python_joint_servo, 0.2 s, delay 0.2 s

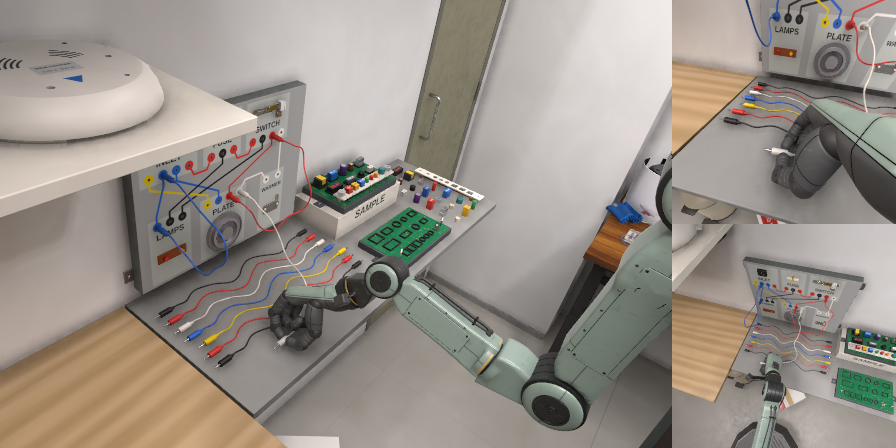R joints -40 0 105 19 -62 17, 407 418 -2, -25 42 -87, 86 52 1, 0, tips 23 41 129, 25 67 132, 8 52 89, -13 49 80. Torso joints 732. Base. Camera -302 610 790, 78 -29 -55, -26 -96 13
arm.servo_j([-0.704, -0.002, 1.827, 0.330, -1.086, 0.292])
arm.gripper.move(0.000)
arm.move_thumb(0.023, 0.041, 0.129)
arm.move_index(0.025, 0.067, 0.132)
arm.move_middle(0.008, 0.052, 0.089)
arm.move_ring(-0.013, 0.049, 0.080)
torso.move(0.732)
base.move(0.000, 0.000, 0.000)

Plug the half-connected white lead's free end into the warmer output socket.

arm.servo_j([-0.660, 0.015, 1.905, 0.334, -1.192, 0.412])
arm.move_thumb(0.023, 0.047, 0.126)
arm.move_index(0.026, 0.061, 0.129)
arm.move_middle(0.008, 0.052, 0.085)
arm.move_ring(-0.013, 0.049, 0.076)
